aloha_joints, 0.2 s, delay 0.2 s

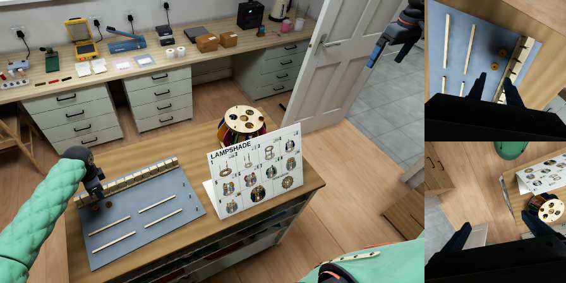R joints 144 63 -121 112 -63 98 -136, 631 -390 536, 0 0 -100, 0 100 0, 110. L joints 92 81 -105 100 88 -78 -55, 669 651 123, -1 0 -100, 96 28 -1, 39. Torso joints 751. Base. Camera 107 410 970, 61 -22 -76, -31 -95 3
[1.610, 1.416, -1.832, 1.739, 1.542, -1.353, -0.956, 0.36, 2.509, 1.106, -2.120, 1.958, -1.101, 1.715, -2.368, 1.00, 0.751, 0.000, 0.000, 0.000]

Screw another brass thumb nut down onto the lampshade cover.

[1.574, 1.382, -1.925, 1.705, 1.523, -1.221, -0.952, 0.36, 2.511, 1.107, -2.119, 1.959, -1.100, 1.717, -2.367, 1.00, 0.751, 0.000, 0.000, 0.000]
